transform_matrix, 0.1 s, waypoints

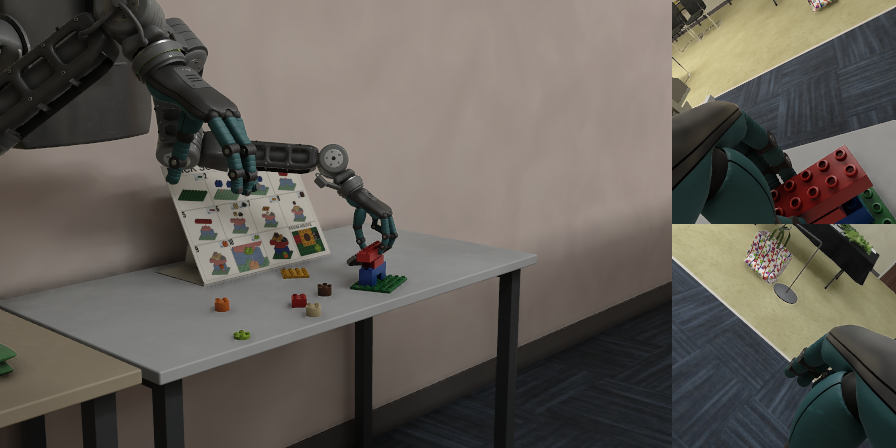R 563 -297 1137, 0 0 -100, 100 0 0, 96, tips 15 -12 123, 21 106 124, 4 106 125, -13 107 122. L 267 652 826, 2 -1 -100, -99 -16 -2, 26, tips 15 -25 124, 23 -65 125, 6 -65 125, -10 -43 56. Base. Camera 1265 -1163 1308, -51 84 -20, 86 52 0
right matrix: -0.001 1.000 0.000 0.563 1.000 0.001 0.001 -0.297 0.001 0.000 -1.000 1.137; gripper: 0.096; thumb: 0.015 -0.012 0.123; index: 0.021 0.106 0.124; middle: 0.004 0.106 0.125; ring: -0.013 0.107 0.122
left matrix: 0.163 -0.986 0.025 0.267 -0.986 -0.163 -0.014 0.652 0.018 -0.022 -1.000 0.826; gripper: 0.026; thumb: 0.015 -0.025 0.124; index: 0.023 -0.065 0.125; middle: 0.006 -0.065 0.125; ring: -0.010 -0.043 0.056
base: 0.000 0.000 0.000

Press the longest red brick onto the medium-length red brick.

right matrix: -0.001 1.000 0.000 0.563 1.000 0.001 0.000 -0.298 0.000 0.000 -1.000 1.137
left matrix: 0.163 -0.986 0.018 0.266 -0.986 -0.163 -0.018 0.652 0.020 -0.015 -1.000 0.825; gripper: 0.012; thumb: 0.015 -0.026 0.124; index: 0.023 -0.064 0.125; middle: 0.006 -0.064 0.124
